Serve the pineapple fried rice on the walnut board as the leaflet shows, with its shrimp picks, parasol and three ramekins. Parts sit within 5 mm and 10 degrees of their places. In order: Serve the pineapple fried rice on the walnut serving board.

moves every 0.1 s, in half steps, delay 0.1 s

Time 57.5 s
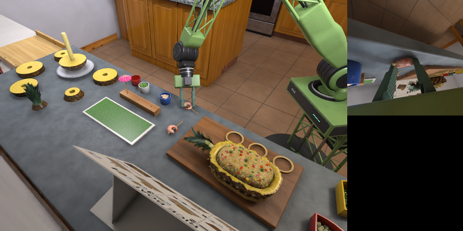C543 R514662433504574433600500506038e563511473

R500500500500500500497
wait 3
R500488500
R500468500
R500444500
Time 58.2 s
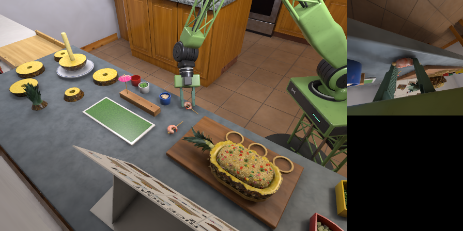C543 R513660433504574433600500506038e565509473

R500428500
R500414500
R500410500
R500414500
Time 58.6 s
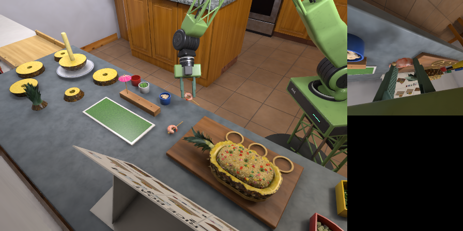C543 R514644433504575434600500506038e577499472

R500422500
R500436500
R500452500
R500470500
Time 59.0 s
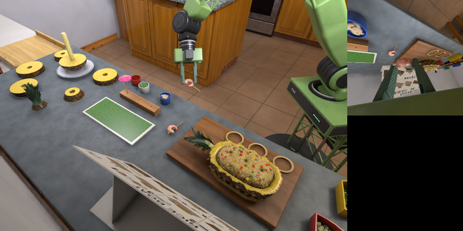C543 R514628433504575434600500506037e586492472

R500488500
hold
hold
hold
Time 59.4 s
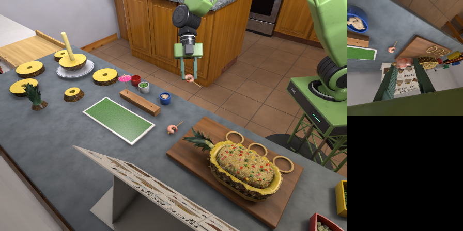C543 R513625433504574433600500506037e587492472

B500500501
B497503509
B491509523
B485515540
B480521554
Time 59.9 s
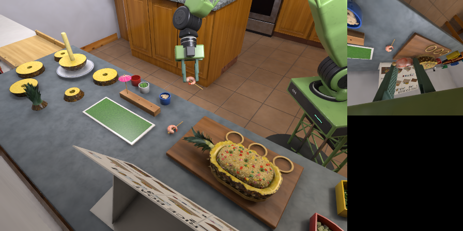C543 R518626423507574434599500511037e591492461

B478525563
B477528568
B479529568
B482529563
